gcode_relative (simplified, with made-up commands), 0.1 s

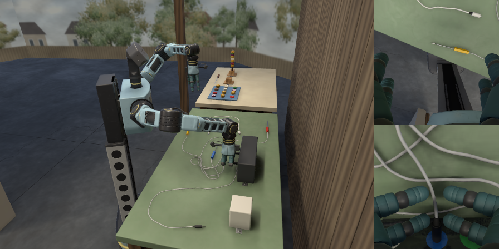R 471 -393 24, 1 -1 -100, 42 91 0, 14, tips 19 -15 109, 19 15 109, -19 15 109, -19 -15 109. L 394 119 276, 0 0 -100, 0 -100 0, 112, tips 19 66 131, 19 -66 131, -19 -66 131, -19 66 131. Base. Camera 130 -1472 853, 12 88 -47, 99 -16 -5

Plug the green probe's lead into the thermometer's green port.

T1 G91 G1 X0.0 Y0.0 Z0.0 A0.0 B0.0 C0.0 S17.3
T1 M100 (middle) 0.0 -0.9 -0.9
T1 M100 (ring) 0.0 1.0 -0.9
